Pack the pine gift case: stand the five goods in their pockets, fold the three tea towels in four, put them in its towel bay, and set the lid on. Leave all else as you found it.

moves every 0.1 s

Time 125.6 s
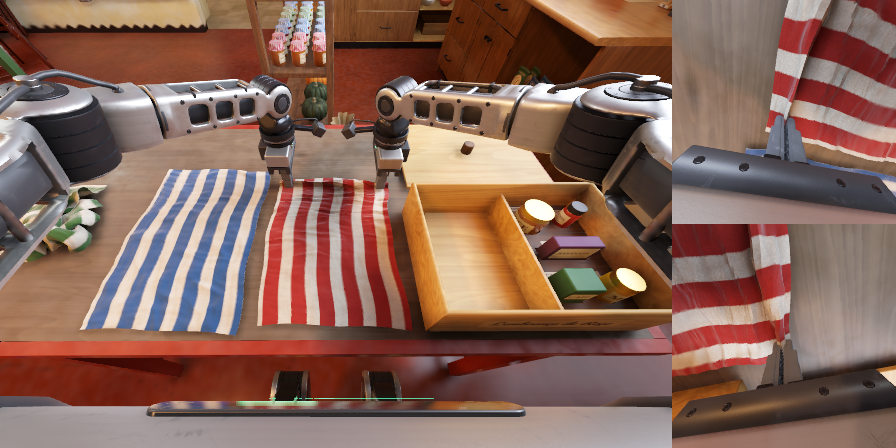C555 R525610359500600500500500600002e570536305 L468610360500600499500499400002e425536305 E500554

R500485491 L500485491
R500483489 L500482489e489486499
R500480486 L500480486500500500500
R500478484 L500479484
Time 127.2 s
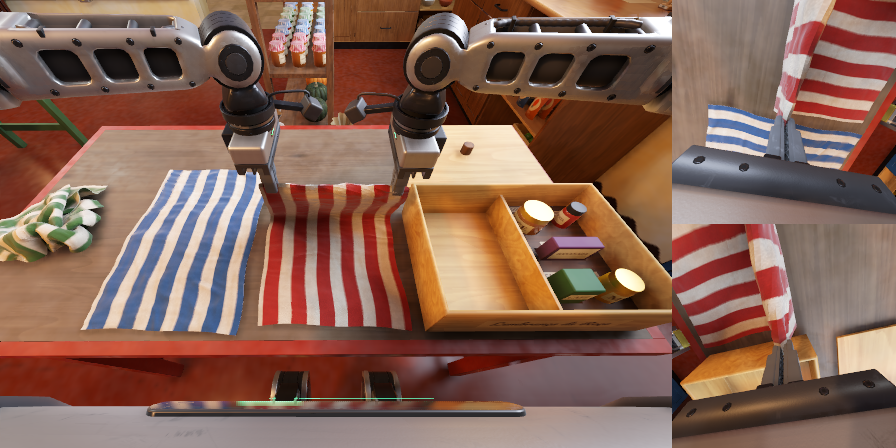C555 R525581326500600501500499600002e591520298 L468581328500600500500500400002e403519297 E500554

R500502476 L500503475
R500506476 L500506475
R500511475 L501510476e496499497
R500514476e505503497 L501513477e497502498
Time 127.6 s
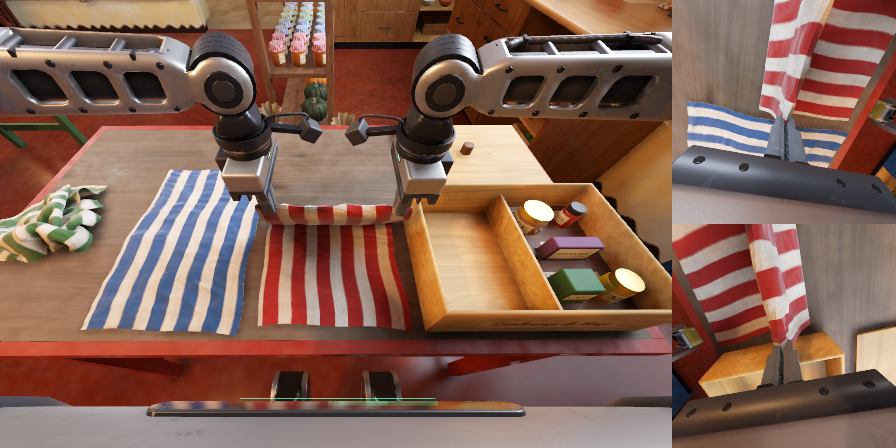C555 R525583315500600500500500600002e594521296 L469584317500600500500500400002e401519295 E500554

R501516477e504503498 L500515477e495506497
R500516478 L500517477
R500517478 L500518478
R500518478 L500518479
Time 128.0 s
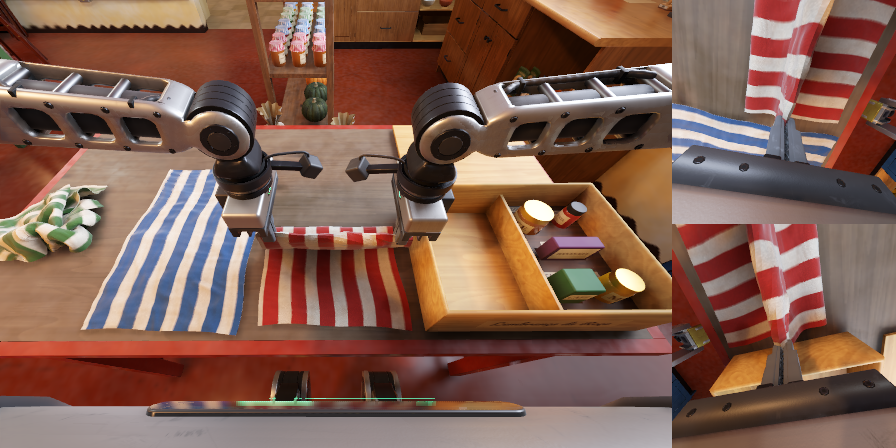C555 R525591305500600500500500600002e596523295 L469591307500600500500500400002e399522294 E500554

R500518479 L500518480
R500518481 L500517480
R500518482 L501517481
R500517482 L501517483
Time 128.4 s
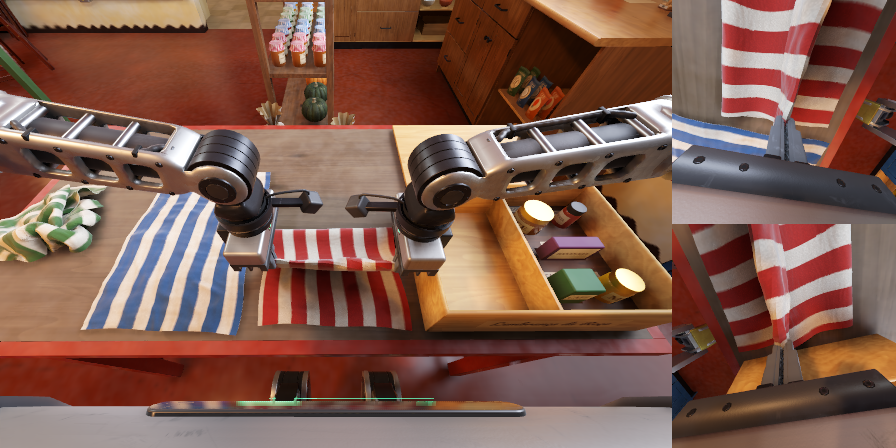C555 R525599297500600500500500600002e596528295 L469598298500600500500500400002e399527294 E500554

R500515483 L500516483
R500514485 L500514484
R500513486 L500513486
R500511488 L500511489
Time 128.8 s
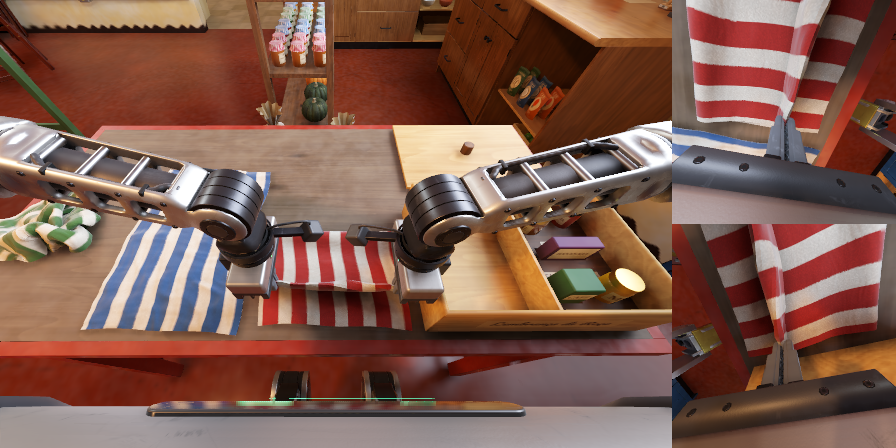C555 R525605290500600500500500600002e595533295 L469605291500600500500500400002e399531294 E500554

R500509490 L500509491
R500507493 L500507493
R500505496 L500505495
R500503497 L500503497
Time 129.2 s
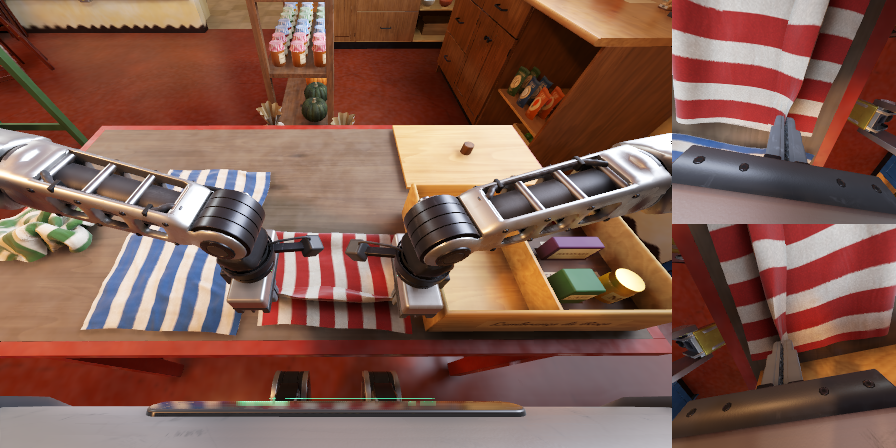C555 R525608286500600500500500600002e595535295 L469608288500600500500500400002e400534294 E500554

hold
hold
hold
R500500498500500500511 L500500498500500500511
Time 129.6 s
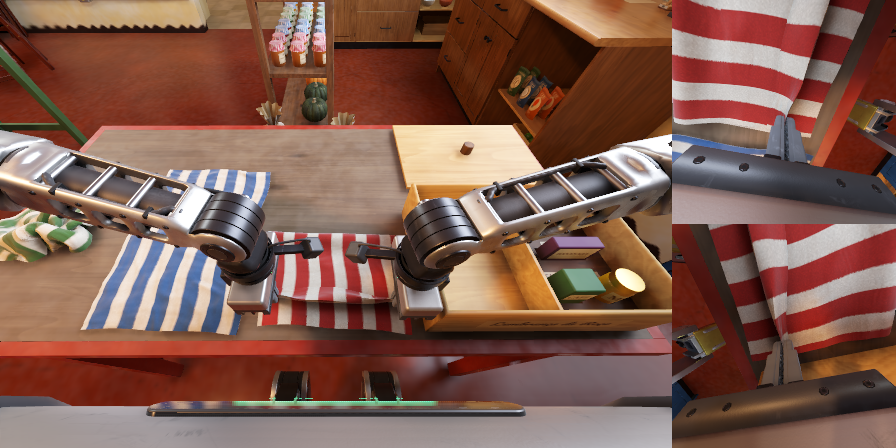C555 R525608286500600500500500600002e595536295 L469608288500600500500500400004e400534294 E500554

R500500496500500500518 L500500496500500500518e503496502
R500500494 L500500494e502499501
R500500494500500500506 L500500493500500500506e501502500
R500500493 L500500492
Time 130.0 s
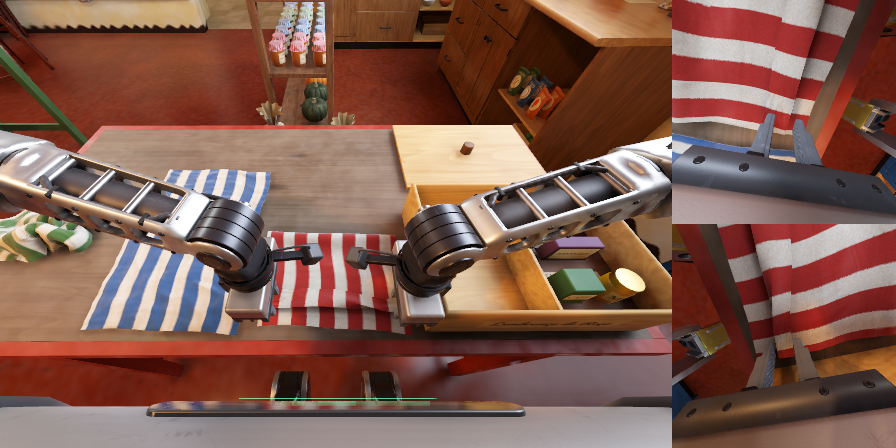C555 R525608284500600500500500600026e594536295 L469608285500600500500500400026e400533294 E500554

R500500493500500500504 L500500492500500500504
R500500492 L500500492
R500500492e497498502 L500500492
R500499493e499497502 L500498492
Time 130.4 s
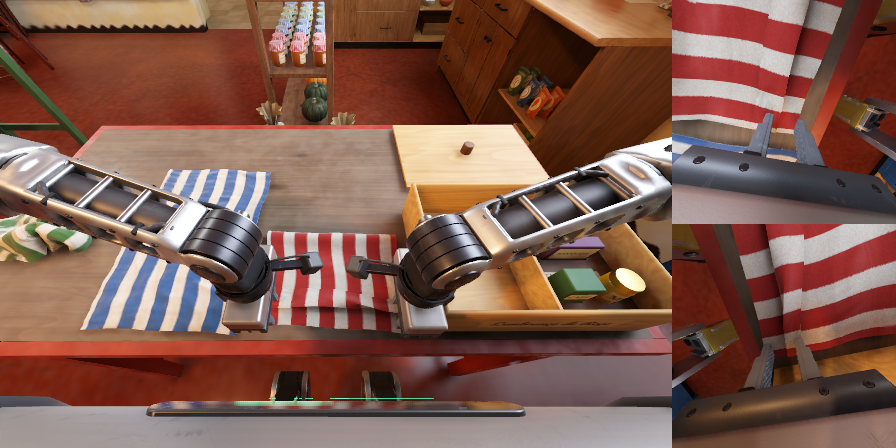C555 R525608280500600501500499600030e594536295 L469608281500600500500500400030e400534294 E500554

R500497494 L500496493
R500492494 L500493494
R500487496 L500488495
R500483498 L500483498
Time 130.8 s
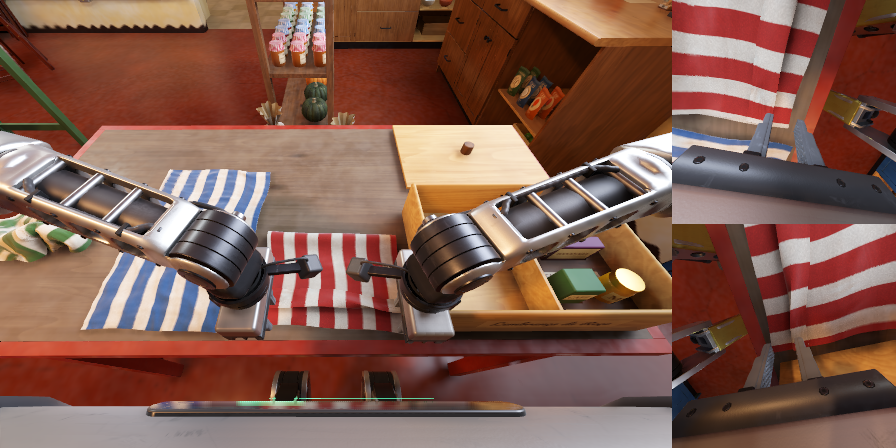C555 R525604278500600501500499600030e594535296 L469604279500600500500500400030e400533295 E500554

R500479500 L500479500
R500477502 L500477502
R500478503 L500478503
R500480503 L500480504
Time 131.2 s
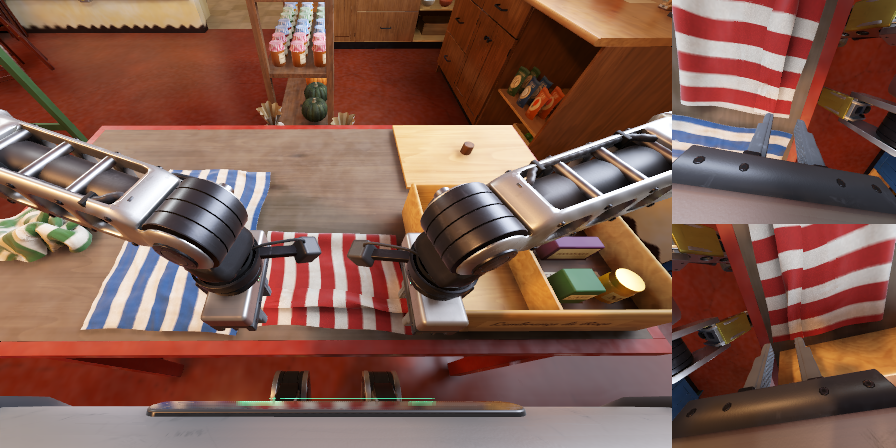C555 R525594279500600501500499600030e594529296 L469594280500600500500500400030e399527294 E500554

R500484504 L500483504
R500491502 L500490502
R500497501
hold
hold
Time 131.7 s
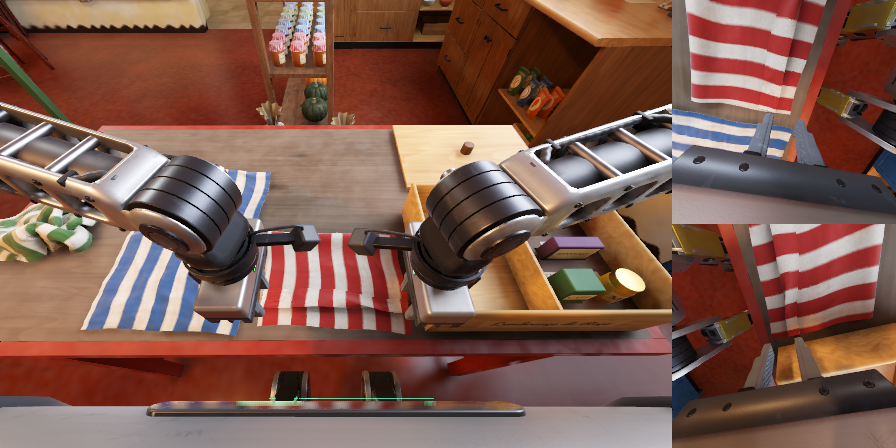C555 R525591280500600500500500600030e595526295 L469591281500600500500500400030e399524294 E500554

hold
hold
hold
L500501501
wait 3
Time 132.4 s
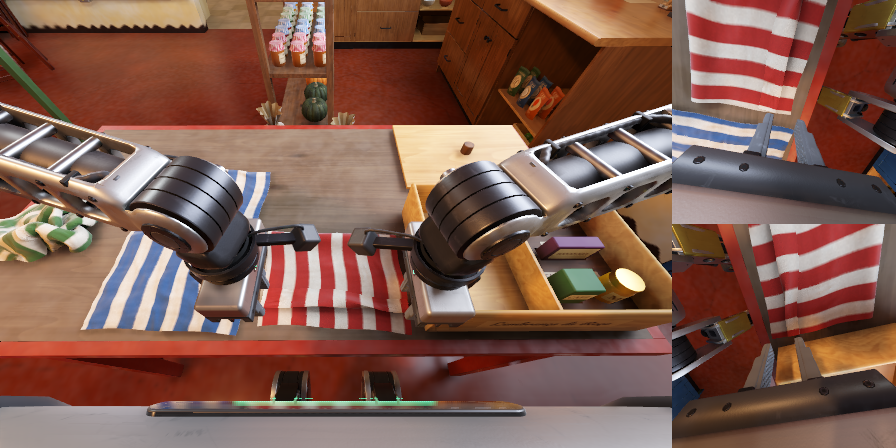C555 R525591280500600500500500600030e595526295 L469591281500600500500500400030e399525294 E500554

R499502502498500500500 L501502502499500500500
R498505504497500500500 L503505505498500500500
R495510508495500500500 L505509509496500500500
R493513510494500500500 L506513512494500500500
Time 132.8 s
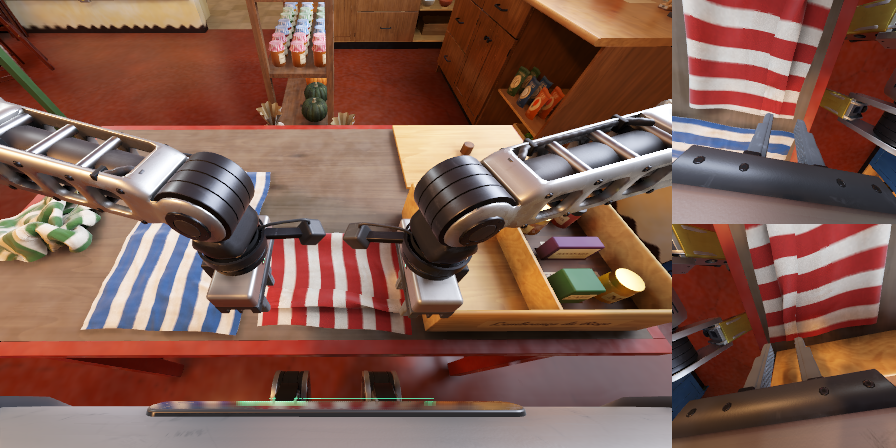C555 R524594282500600495500505600030e595528296 L470594284500600495500495400030e400526295 E500554

R491517513492500500500 L507516516492500500500
R490519515491500500500 L509518518491500500500
R492519514492500500500 L508519516492500500500e510508506
R493518511494500500500 L506518513493500500500
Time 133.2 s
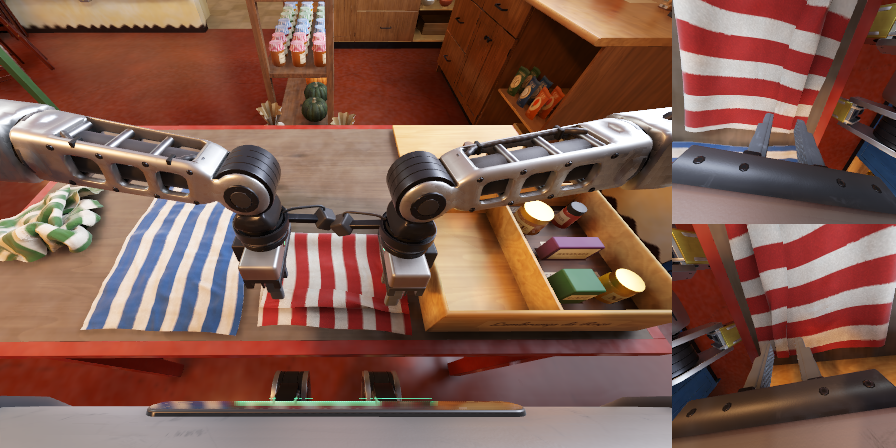C555 R520602288500598482500518598030e591533297 L474602291500598482500482402030e403530297 E500554

R495516506496500500500 L505516508495500500500
R497514503498500500500 L503514505
R499511501 L501512502
R500508500 L500510499500500500500
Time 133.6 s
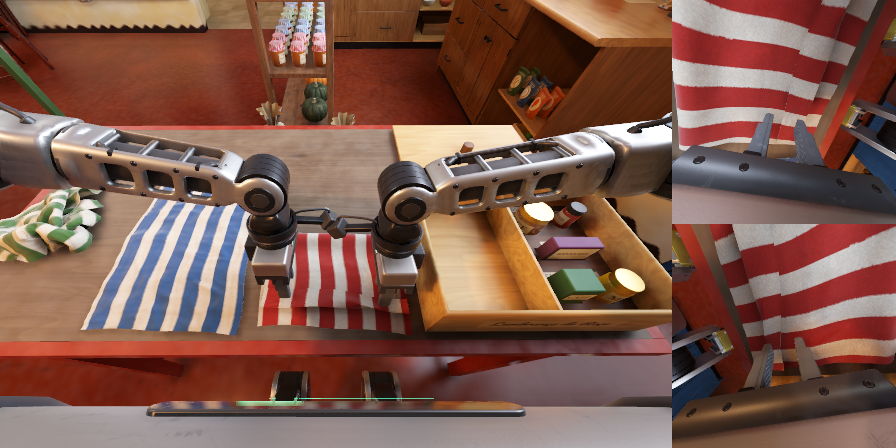C555 R519608289500598479500521598030e589537298 L475607293500598479500479402030e406534298 E500554

R500506498 L500507498
R500504496 L500504497
R500501494 L500502495
R500500493 L500500493
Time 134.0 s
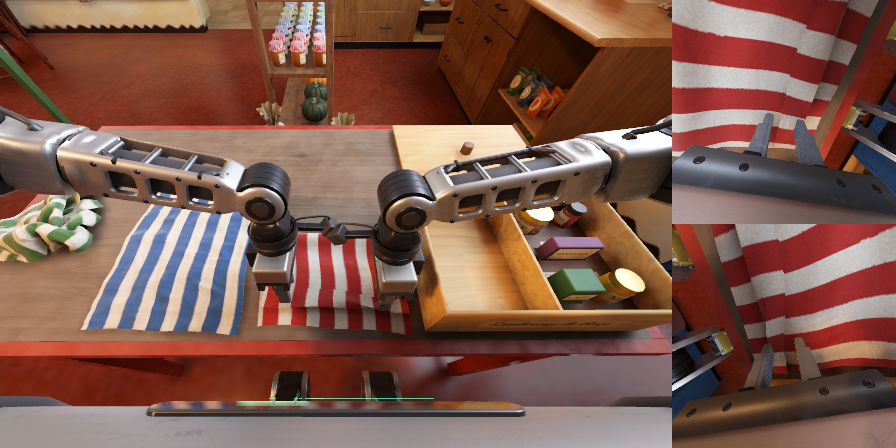C555 R519609287500598480500520598030e589538298 L475610291500598479500479402030e406535298 E500554

R500500492 L500500491
R500500490e500497501 L500500490
R500500490 L500500489
R500500490 L500500489
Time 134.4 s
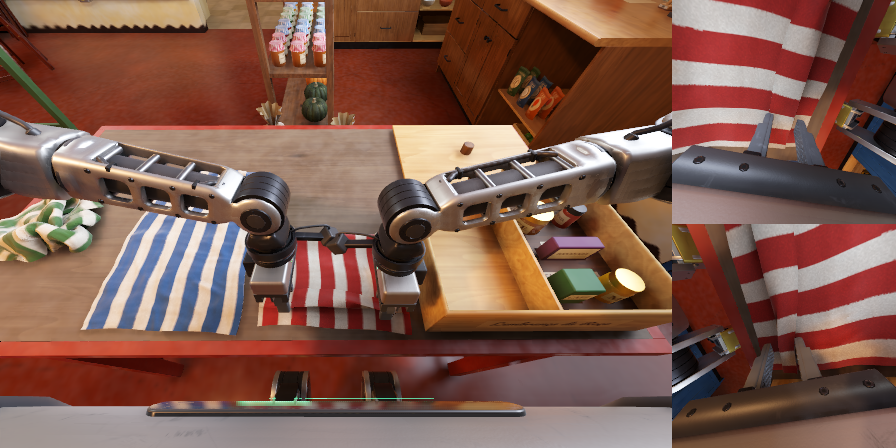C555 R519609283500598480500520598030e588537298 L475610286500598479500479402030e406536297 E500554

R500500490 L500500489
R500500490 L500500489
R500500490 L500500489
R500500490 L500500489
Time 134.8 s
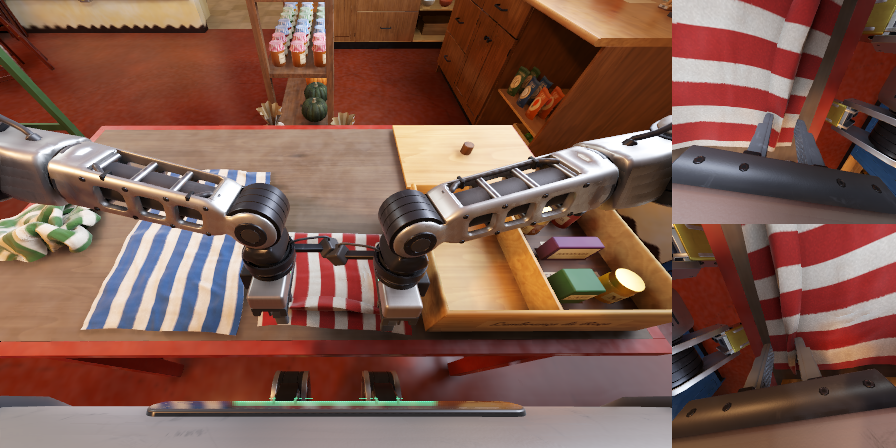C555 R519609279500598480500520598030e588538298 L475610281500598479500479402030e406537297 E500554

R500500490 L500500489
R500500490 L500500489
R500500490 L500500489
R500500490 L500500489
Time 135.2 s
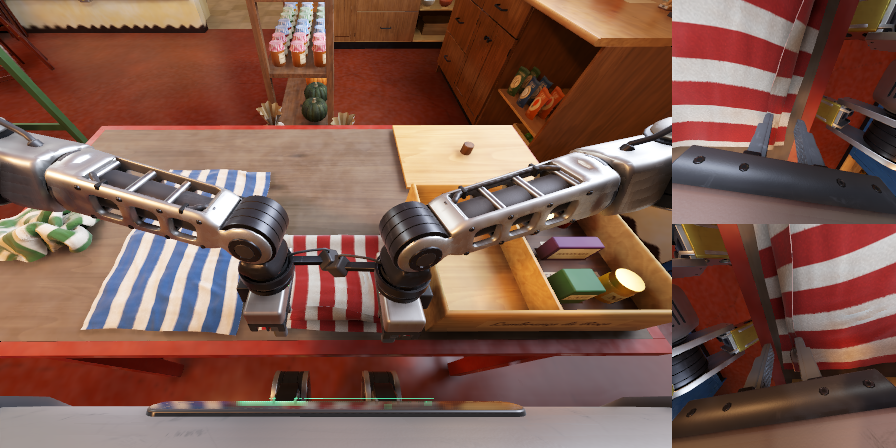C555 R519609274500598480500520598030e588539298 L475610277500598479500479402030e406538297 E500554

R500500490 L500500489
R500499490 L500499489
R501497492 L500496491e501496502
R501494493 L500494492
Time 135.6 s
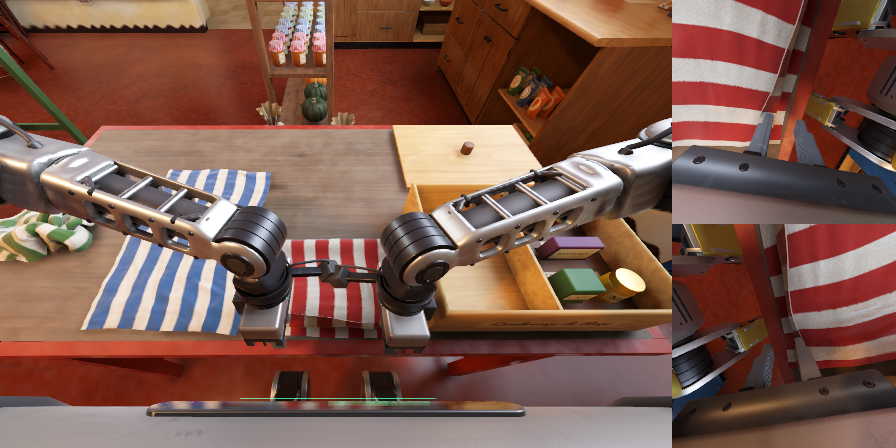C555 R519608270500598480500520598030e588540298 L475608272500598479500479402030e406537297 E500554

R500490495 L500490494
R500487497 L500486496
R500487499 L500486497
R500488499 L500488498
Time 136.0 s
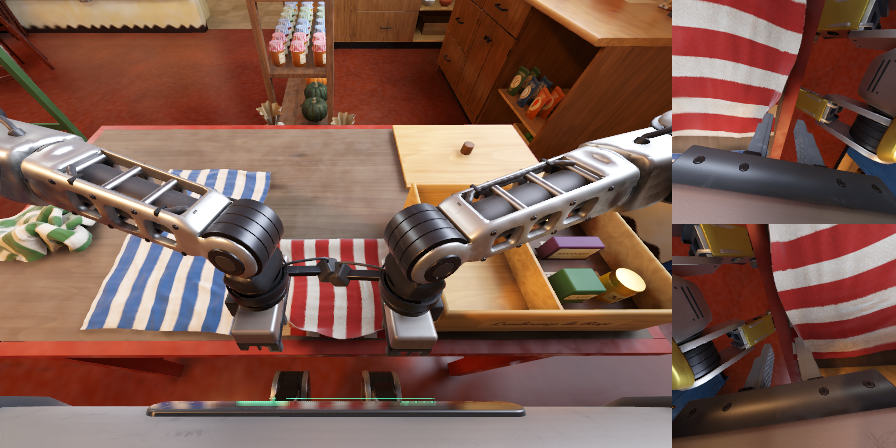C555 R519603269500598480500520598030e588537299 L475603270500598479500479402030e406535298 E500554

R500491499 L500491499
R500494500 L500494499
hold
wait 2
L500500501
